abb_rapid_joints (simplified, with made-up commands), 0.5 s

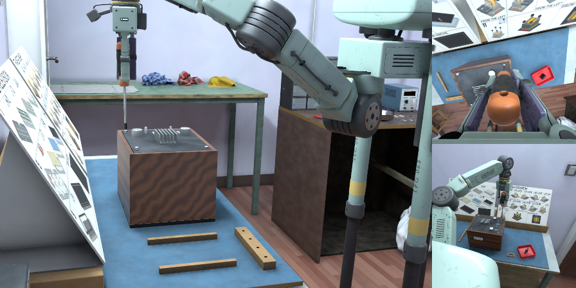R joints -30 122 81 69 62 109 -37, 761 -99 310, 0 0 -100, -16 -99 0, 29. Torso joints 611. Base. Camera 869 1120 441, -25 -94 -24, -97 25 4
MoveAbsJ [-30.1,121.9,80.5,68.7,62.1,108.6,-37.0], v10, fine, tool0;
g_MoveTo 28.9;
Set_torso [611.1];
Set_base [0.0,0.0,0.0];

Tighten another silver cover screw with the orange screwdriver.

MoveAbsJ [-29.8,122.7,81.5,68.4,61.4,108.3,-96.6], v10, fine, tool0;
g_MoveTo 0.3;
Set_base [0.0,0.1,0.0];
